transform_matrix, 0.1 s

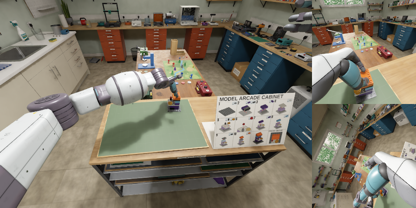R 519 -417 617, 72 69 -12, 61 -70 -38, 119, tips 21 -14 152, 30 130 154, 6 130 155. L 794 -190 146, -2 -47 -88, -100 7 -2, 11, tips 22 -36 152, 24 -81 154, 9 -54 93. Camera 141 -6 670, 72 -5 -69, -7 -100 0
right matrix: 0.343 0.608 0.716 0.519 -0.200 -0.698 0.688 -0.417 0.918 -0.379 -0.118 0.617; gripper: 0.119; thumb: 0.021 -0.014 0.152; index: 0.030 0.130 0.154; middle: 0.006 0.130 0.155
left matrix: -0.066 -0.998 -0.017 0.794 -0.881 0.066 -0.469 -0.190 0.469 -0.016 -0.883 0.146; gripper: 0.011; thumb: 0.022 -0.036 0.152; index: 0.024 -0.081 0.154; middle: 0.009 -0.054 0.093

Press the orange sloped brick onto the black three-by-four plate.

right matrix: 0.344 0.607 0.716 0.519 -0.200 -0.698 0.688 -0.417 0.917 -0.380 -0.118 0.617
left gripper: 0.010; thumb: 0.022 -0.039 0.152; index: 0.024 -0.078 0.153; middle: 0.009 -0.054 0.091
